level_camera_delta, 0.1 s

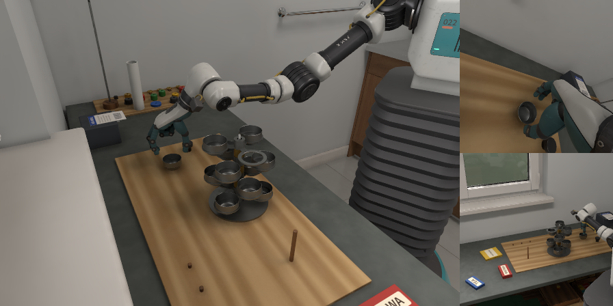R -170 469 790, 0 100 0, -100 0 -5, 65, tips 15 7 124, 24 87 125, 6 87 125, -10 40 66, -21 39 60. Base. Camera 1320, 0 52 85, 100 0 0

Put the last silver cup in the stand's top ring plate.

R500508499500499500501t500499500i500501500m500501500r500500500l500500500 B500500500
